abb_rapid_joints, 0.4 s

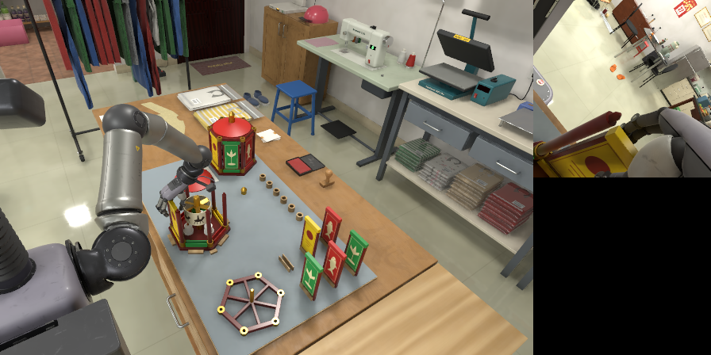R joints 127 16 -45 97 -124 79 8, 372 -347 151, 8 4 -100, 0 100 4, 35, tips 13 15 105, 20 63 105, 5 63 106, -8 34 54. Torso joints 831. Base. Camera -423 -147 931, 64 -44 -63, -53 -84 5
MoveAbsJ [127.2,15.5,-44.7,96.9,-124.0,79.5,7.6], vmax, fine, tool0;
g_MoveTo 35.3;
Set_thumb [12.5,15.3,104.6];
Set_index [19.9,63.0,105.2];
Set_middle [5.2,63.3,105.6];
Set_ring [-8.2,33.6,53.8];
Set_torso [831.3];
Set_base [0.0,0.0,0.0];

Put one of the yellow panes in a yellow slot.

MoveAbsJ [127.7,15.2,-45.3,96.7,-124.5,80.3,8.3], vmax, fine, tool0;
g_MoveTo 37.1;
Set_thumb [12.6,13.9,104.4];
Set_index [19.8,64.6,105.1];
Set_ring [-8.2,33.6,56.9];
Set_base [0.2,0.0,0.0];
